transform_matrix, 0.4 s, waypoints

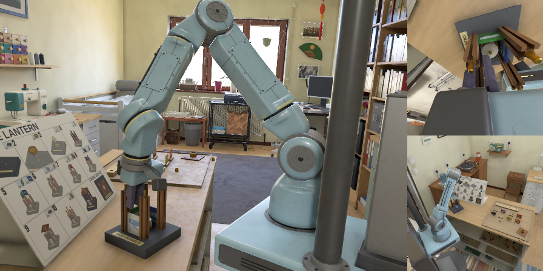R 355 304 104, 14 -1 -99, 1 -100 1, 13. Base. Camera -179 821 413, 54 -82 -19, -83 -56 4
matrix: 0.990 0.012 0.142 0.355 0.013 -1.000 -0.007 0.304 0.142 0.009 -0.990 0.104; gripper: 0.013
base: 0.000 0.000 0.000

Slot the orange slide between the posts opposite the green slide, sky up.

matrix: 0.991 0.003 0.135 0.361 0.005 -1.000 -0.009 0.295 0.135 0.010 -0.991 0.169; gripper: 0.016
